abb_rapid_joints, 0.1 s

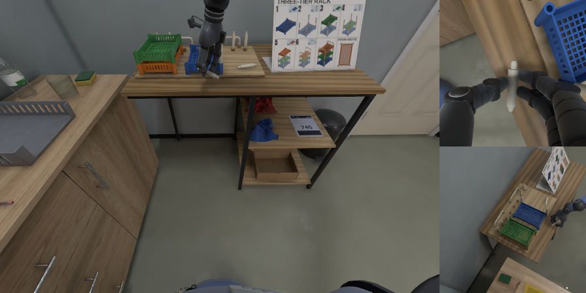R joints 134 16 -128 96 -48 30 -159, 845 13 82, 20 18 -96, 88 -47 10, 12, tips 0 -18 176, 15 17 178, -15 17 178. Torso joints 403. Base. Camera 136 -7 380, 69 -3 -72, -5 -100 0
MoveAbsJ [134.3,16.5,-127.7,95.9,-48.1,29.8,-159.4], vmax, fine, tool0;
g_MoveTo 12.1;
Set_thumb [0.0,-17.6,176.5];
Set_index [15.2,17.0,177.8];
Set_middle [-15.2,17.0,177.9];
Set_torso [403.2];
Set_base [0.0,0.0,0.0];

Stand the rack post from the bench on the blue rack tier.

MoveAbsJ [134.1,20.8,-125.1,100.7,-44.7,20.7,-153.6], vmax, fine, tool0;
g_MoveTo 0.0;
Set_thumb [0.0,-10.6,174.1];
Set_index [15.2,11.9,176.2];
Set_middle [-15.2,11.3,176.0];
Set_base [0.1,0.1,0.0];
